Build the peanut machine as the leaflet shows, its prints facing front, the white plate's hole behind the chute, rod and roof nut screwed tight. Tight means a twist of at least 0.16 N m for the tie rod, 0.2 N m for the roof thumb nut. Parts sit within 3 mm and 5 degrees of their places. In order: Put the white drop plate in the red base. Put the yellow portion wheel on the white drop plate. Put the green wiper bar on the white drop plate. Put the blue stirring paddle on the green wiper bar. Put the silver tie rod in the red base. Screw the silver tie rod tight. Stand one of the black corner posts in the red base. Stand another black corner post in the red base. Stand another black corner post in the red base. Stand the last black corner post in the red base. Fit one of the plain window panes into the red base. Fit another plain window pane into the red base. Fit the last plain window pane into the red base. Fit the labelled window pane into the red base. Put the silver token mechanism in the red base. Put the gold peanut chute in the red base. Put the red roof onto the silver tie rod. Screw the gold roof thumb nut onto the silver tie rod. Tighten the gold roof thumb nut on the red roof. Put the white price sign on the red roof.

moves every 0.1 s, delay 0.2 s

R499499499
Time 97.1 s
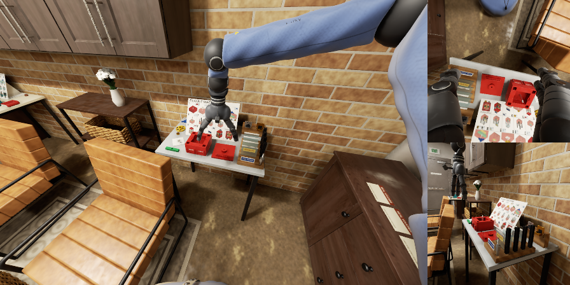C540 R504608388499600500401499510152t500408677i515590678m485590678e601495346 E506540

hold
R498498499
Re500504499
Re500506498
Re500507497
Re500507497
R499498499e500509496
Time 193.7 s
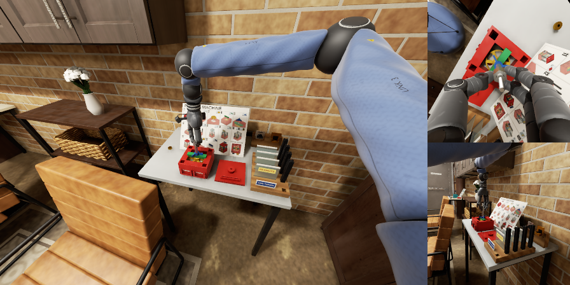C537 R477606395497600504466495594013t500481676i515521678m485512675e579506359 E504537

Rt500499500i500501500m500501500e504488494
Rt500498500i500502500m500502500e505489494
Rt500497500i500503500m500503500e506488494
R498501501500497500500t500497500i500504500m500504500e504485493
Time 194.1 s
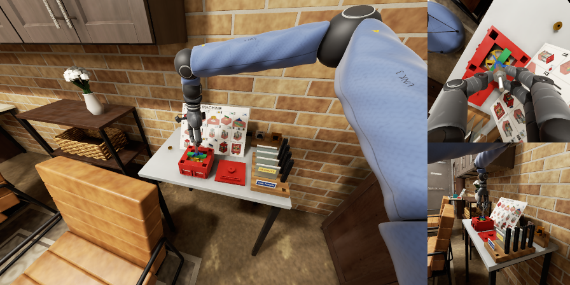C537 R477606395497600504466496594016t500479676i515522678m485513675e578501357 E504537

R499500501500481500500t500494500i500505500m500511501e504480490
R499500501500463500500t500494500i500503500m500510502
R500499502501456500500t500496500m500508502e508486492
R500500502500455500500
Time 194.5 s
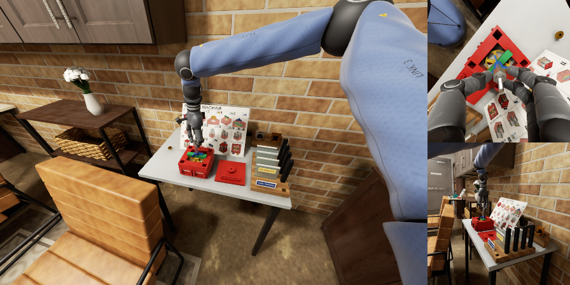C537 R477606395496600503434495575030t500472676i515527678m485523677e576494354 E504537

R499500502500456500500m500502501e505488493
R498501502500458500500e507495496
R498500502500457501500m500501500
R498501502500456500500m500501500
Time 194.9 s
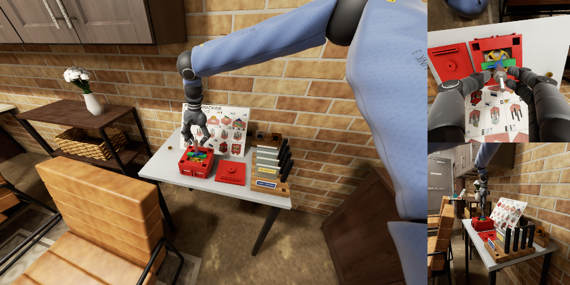C537 R477606396495600501402495517032t500472676i515527678m485526678e575489352 E504537

R498500501500455500500e497485492
R497500501500454500500
R497500500501455500500e495483490
R498500500501456500500
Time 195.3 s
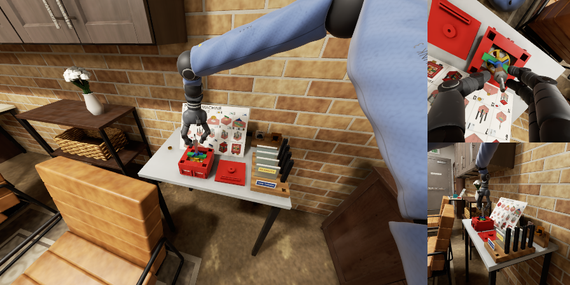C537 R476607396496600498413495450033t500472676i515527678m485527678e571484350 E504537

R499500501500470500500
R499500501
hold
R499501501500500500500
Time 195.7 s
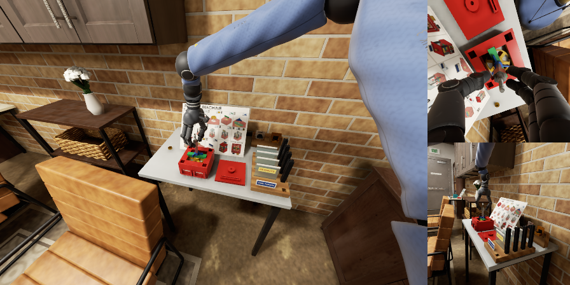C537 R476606396497600497436495423033t500472676i515527678m485527678e567480348 E504537

hold
Rt500502500i500497499m500498500
Rt500510500i500488499m500489500
Rt500511500i500488500m500488500
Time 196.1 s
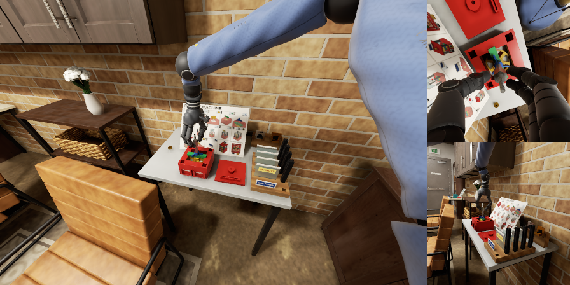C537 R476606396497600497436495423032t500472676i515526678m485526678e567480348 E504537

Rt500501500i500499500m500499500
Rt500504497i500495497m500498498
Rt500514493i500488494m500492495
Rt500521490i500482492m500485493
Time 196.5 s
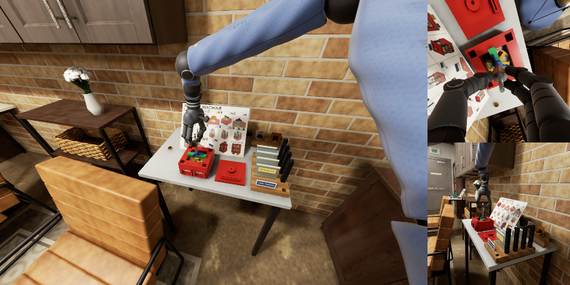C537 R476606396497600497436495423018t500480675i515521678m485518677e567480348 E504537

Ri500482493m500488495
R499500500500501500500t500517493i500482494m500491497
R500500500500516500500t500513495i500485495m500494498e513502501
R500500500500534500500
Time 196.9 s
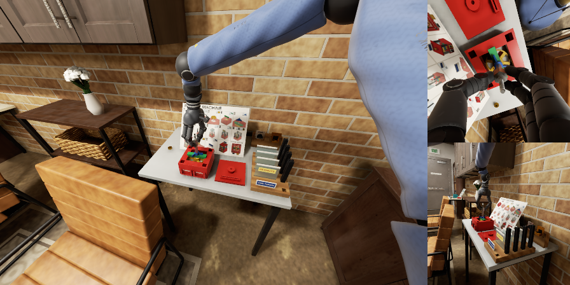C537 R476606396496600497436495424013t500482674i515521677m485514675e567480348 E504537

R501500500500543500500t500514495i500484495m500493498
R500500500500545500500t500517493i500482494m500491497e520515505
R500500500499546500500t500519492i500480493m500488496
R500500499499545500500t500517493i500482494m500490497e516513505
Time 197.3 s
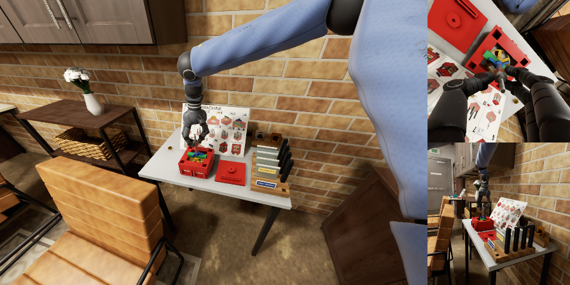C537 R476606396495600499404495473013t500482675i515520678m485515676e573486350 E504537

R499501500500530499500t500519491i500481492m500489495
R499501500500512499500t500520491i500480492m500487495
Rm500488495
hold
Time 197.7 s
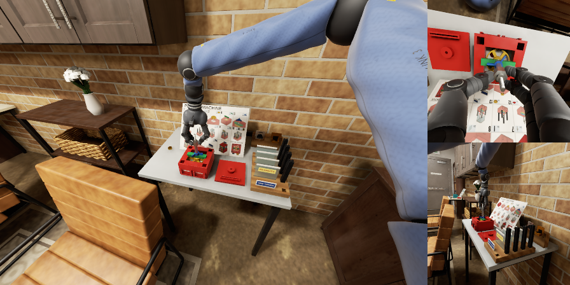C537 R477607396495600501402495517012t500482675i515520678m485514676e575490352 E504537

Rt500517492i500483493m500491496
Rt500507498i500493498m500496499
Rt500499500i500501500m500501500
Rt500498500i500502500m500502500
R498501499500500500500t500497500i500502500m500503500
Rt500497500i500503500m500504500
R499500500t500492500i500506500m500511501
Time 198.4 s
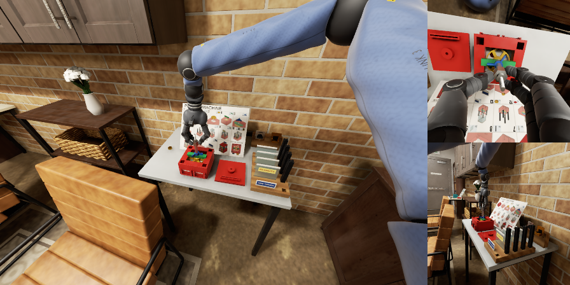C537 R477606396495600501402495517018t500479675i515523678m485516676e575490352 E504537

R499490500t500491501m500510502
R499477500t500494501
R499465500m500504501
R500460500e508477485
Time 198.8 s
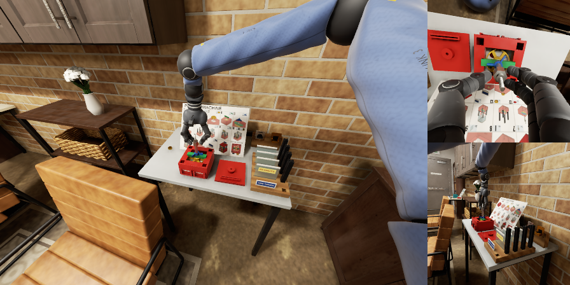C537 R477602395495600501402495517034t500470676i515528678m485526678e575487351 E504537

R512465497500497499500e518477482
R528473492500493499500e532480481
R542484489499491499500e545486480
R548494487499490499500e550491480
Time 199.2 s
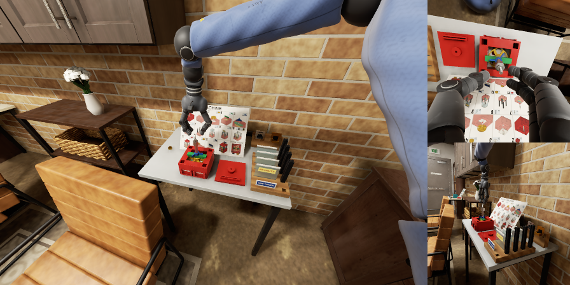C537 R481588394495600501401495514036t500470676i515528678m485528678e581478344 E504537

R550502486500489499500e551495480
R550504486500489499500e551497479
R550507486499490499500e550500478
R549509485499491499500
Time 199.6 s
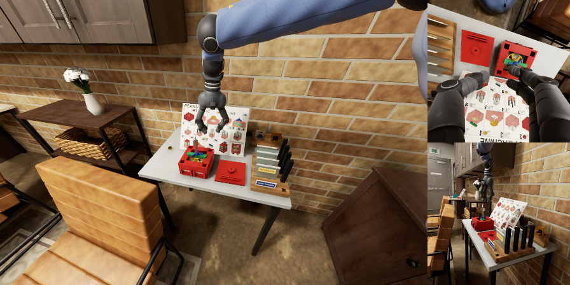C537 R502585388496600501400496498036t500470676i515528678m485528678e601475336 E504537

R549510485500491498500
R550510486500491498500e547504475
R549510486500491499500e546505473
R549510486500491499500e547507471
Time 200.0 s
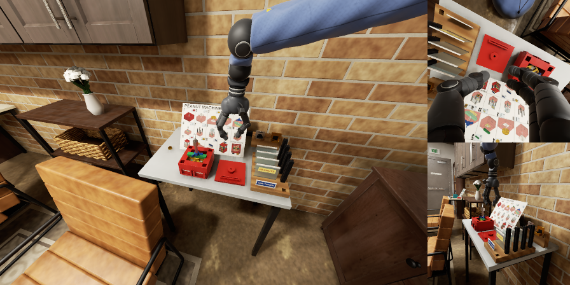C537 R525589382497600501401497483036t500470676i515528678m485528678e619476327 E504537

R549510485500491498500e546509471
R549509485500491498500e545510469
R550509486500491499500e544512467
R550509486500491499500e544513465
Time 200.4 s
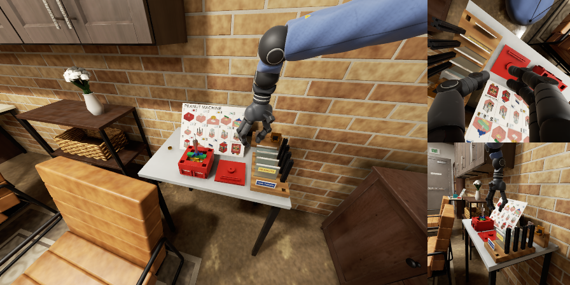C537 R550594375498600502405498468036t500470676i515528678m485528678e637479316 E504537

R548508485500492498500e541514465
R546508486500492498500e539516465
R540507488500492499500e535516467
R535507490500494499500e529514471
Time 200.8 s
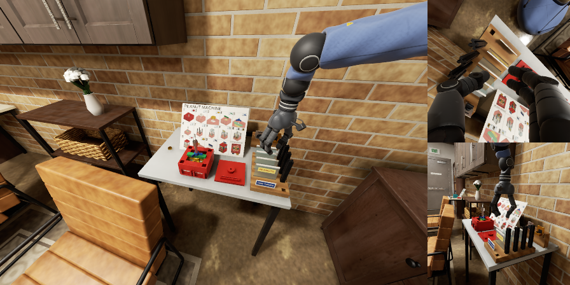C537 R572597368498600502410499455036t500470676i515528678m485528678e654484302 E504537

R526506493500496499500
R517504496500497499500
R509502498499498499500
R503501500
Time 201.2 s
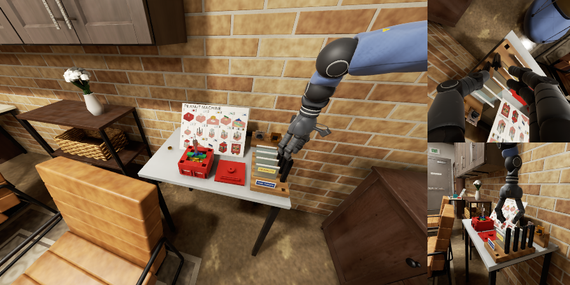C537 R584600365498600502414500449036t500470676i515528678m485528678e662488294 E504537

R500501501500500499500
hold
hold
R499508502t500502500i500498500m500499500
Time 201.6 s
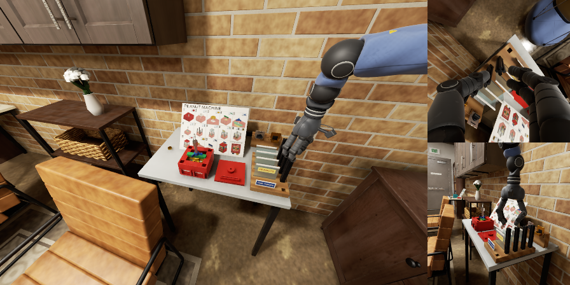C537 R586600364499600502414500448036t500470676i515528678m485528678e663489293 E504537

R499517502499501499500
R500520502t500506499i500495499m500495499
R500518502500501500500t500501500i500499500m500499500
R499515500e507510497
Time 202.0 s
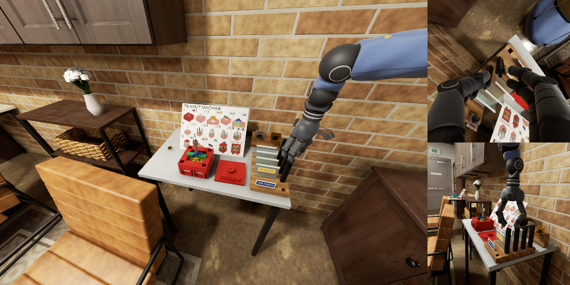C537 R586606365500600501414501449031t500472676i515526678m485526678e662491296 E504537

R498512500
R498506501500500500500
hold
hold
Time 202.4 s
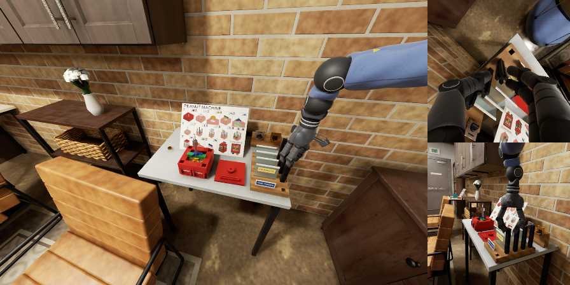C537 R586611364500600501414500449031t500473676i515526678m485526678e662493297 E504537

R499501501
Rt500503500i500496500m500497500
Rt500511500i500489500m500489500
Rt500505500i500496500m500496500
Rt500505499i500496499m500496499
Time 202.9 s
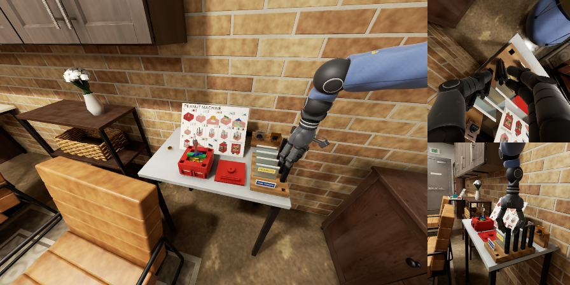C537 R586611365500600501414500450024t500476676i515522678m485523678e663493297 E504537

Rt500502500i500497500m500497500
Rt500504500i500496500
Rt500499501i500496501m500496501
Rt500505498i500497499m500496499
Rt500512494i500492496m500491496
Rt500517493i500490495m500489495
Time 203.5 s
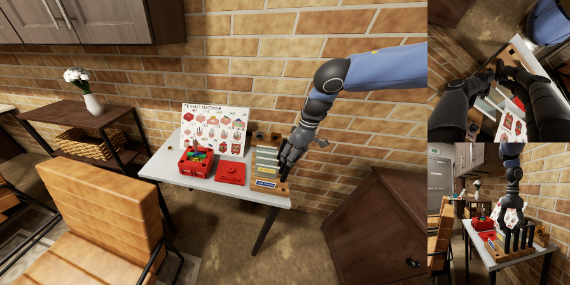C537 R586611365500600501414500450013t500481676i515516678m485517678e663493297 E504537

R499499501t500515494i500491496
R499489501t500516493i500490496m500488495
R499479500
R497475495m500487495
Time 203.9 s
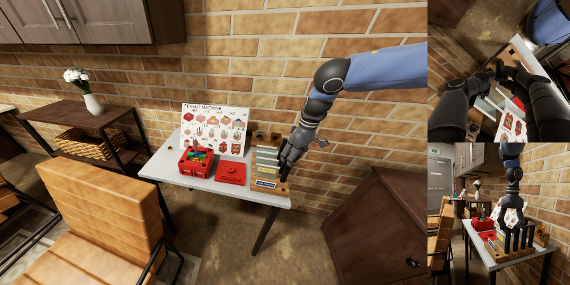C537 R586609365500600501414500450011t500483675i515515677m485517678e663492297 E504537

R493474490e505492482
R481473485e500487487
R468473484e493484495
R456478494499499500500e483483508
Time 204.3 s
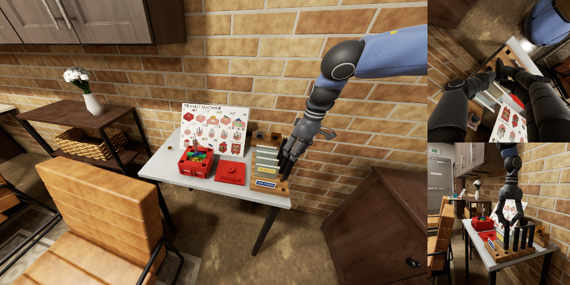C537 R582598360500600502414500450011t500483675i515515677m485517678e661486292 E504537

R449485505e475484520
R447490514e471486526
R448494519e469490528
R450496523e469493529
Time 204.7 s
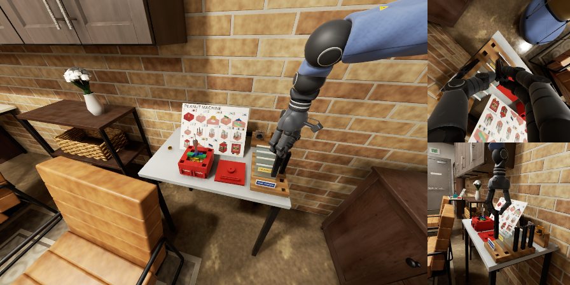C537 R562590360500600501414501449011t500483675i515515677m485517678e648477302 E504537

R450496525e468494528
R451496527500499501500e467496527
R452497529e467498526
R453497530e467499524
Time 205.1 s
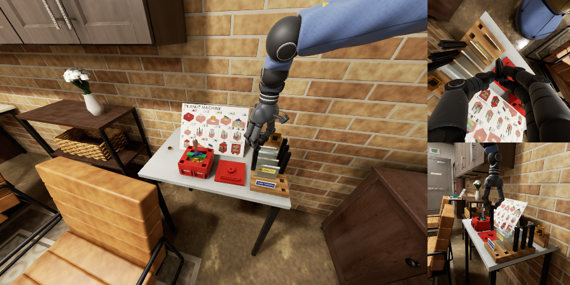C537 R540588370500600500414500448011t500483675i515515677m485517678e629472317 E504537

R453497531e466500523
R453497532e465501521
R454496532e465501520
R455496531e465502518
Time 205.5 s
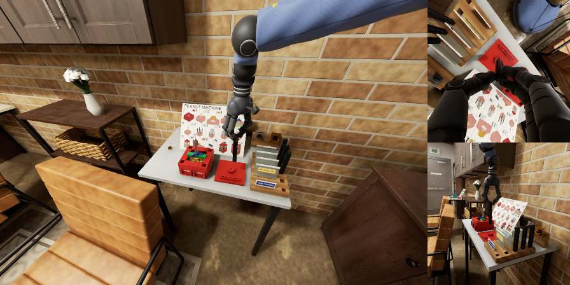C537 R520586383500600500415500448011t500483675i515515677m485517678e608470329 E504537

R455496532e464502517
R454497531500499501500e462503516
R454497530
R453498529
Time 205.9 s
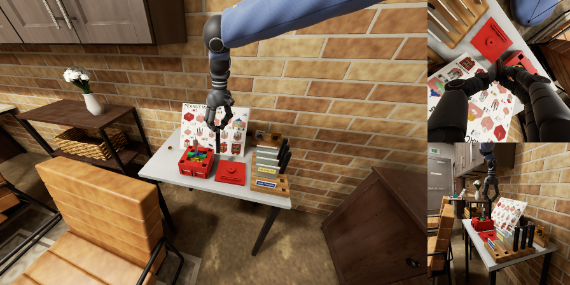C537 R500584396499600499415499448011t500483675i515515677m485517678e587471338 E504537

R452498528
R452500526m500486494e457505509
R453502523501499500500
R459504518
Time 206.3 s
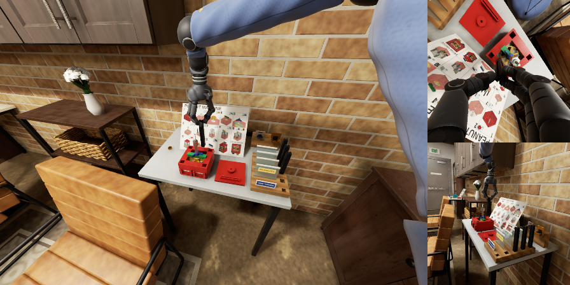C537 R480583408499600499415499447010t500483675i515515677m485517678e564474344 E504537

R468507513
R482512508
R494515503
R499511501
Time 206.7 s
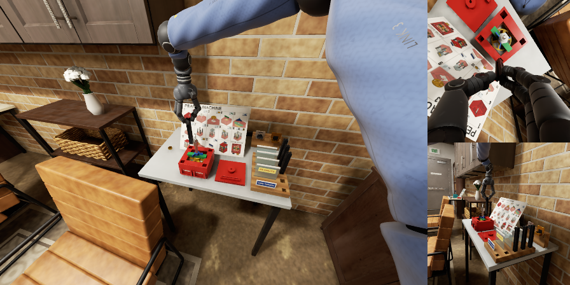C537 R466586414500600499415499447010t500483675i515515677m485517677e550478347 E504537

hold
hold
R499500500
hold
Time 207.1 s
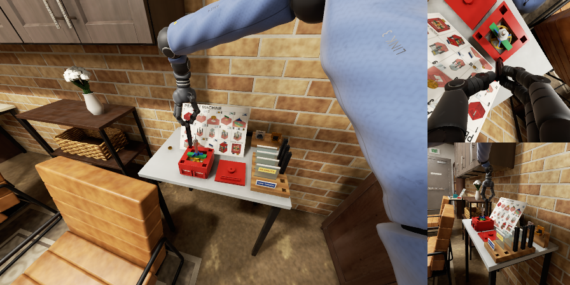C537 R466589414499600500415499447010t500483675i515515677m485517677e550480347 E504537

hold
hold
R500502501500501500500
R500503501500501501500
R500504501499501501500
